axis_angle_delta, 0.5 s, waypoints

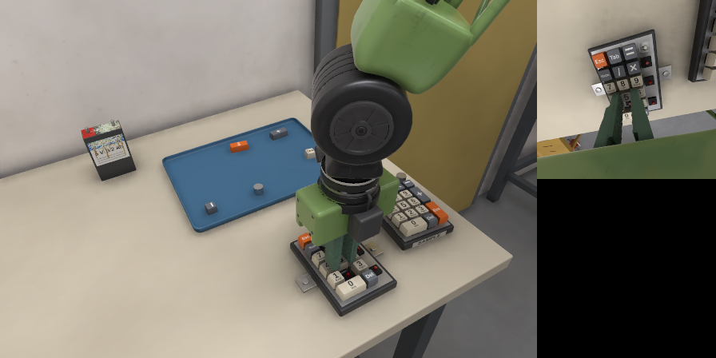R 673 106 28, 0 0 -100, -73 -69 0, 14. Base. Camera 655 434 452, 24 -72 -65, -96 -28 -5

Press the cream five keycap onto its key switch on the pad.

position: 0.0 0.0 0.2; rotation: -0.22 -0.94 0.26 0.1; gripper: 2.9
base: 0.0 0.0 0.0
